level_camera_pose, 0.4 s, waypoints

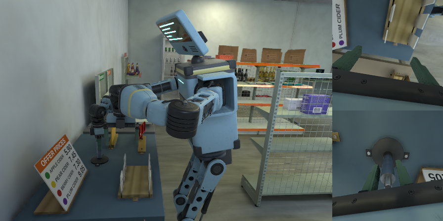R -360 530 1109, 0 100 0, 39 0 -92, 36. L -169 369 819, 1 100 0, 100 -1 8, 110. Base. Camera 619, 1 26 96, 100 -4 0
R410633527500600500539500408036 L458592455501600500600499508110 B500500500

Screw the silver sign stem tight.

R410633527499600500594501466036
